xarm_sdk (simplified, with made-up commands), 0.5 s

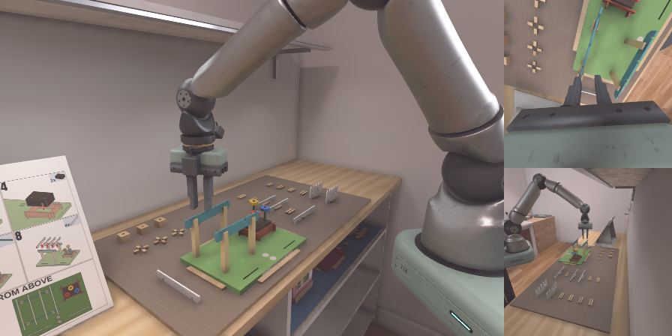R 535 -172 949, 0 0 -100, -91 42 0, 22. Base. Camera 521 447 1202, -15 -95 -27, -99 15 0
arm.set_servo_cartesian([535.2, -172.1, 949.3, -179.9, -0.2, -114.8])
arm.set_gripper_position(170)
base.move(0.0, 0.0, 0.0)

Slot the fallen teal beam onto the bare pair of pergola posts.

arm.set_servo_cartesian([559.1, -129.0, 947.3, -180.1, 0.0, -83.7])
base.move(0.1, 0.2, 0.0)
